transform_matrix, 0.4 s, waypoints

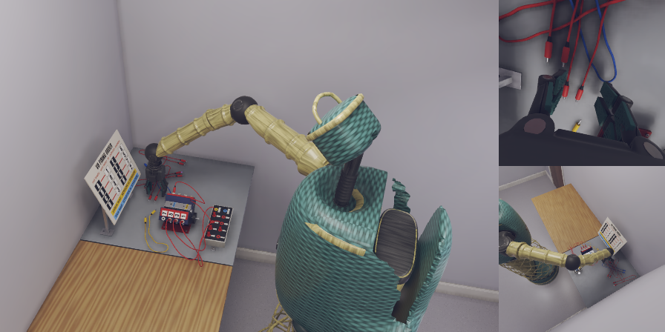R 893 -398 42, 0 1 -100, -98 -19 -1, 61. Base. Camera 56 934 1534, 21 -73 -65, -94 -34 8
matrix: 0.190 -0.982 0.004 0.893 -0.982 -0.190 0.008 -0.398 -0.007 -0.005 -1.000 0.042; gripper: 0.061
base: 0.000 0.000 0.000

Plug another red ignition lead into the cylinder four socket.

matrix: 0.182 -0.983 0.016 0.893 -0.980 -0.183 -0.078 -0.397 0.079 -0.002 -0.997 0.036; gripper: 0.021
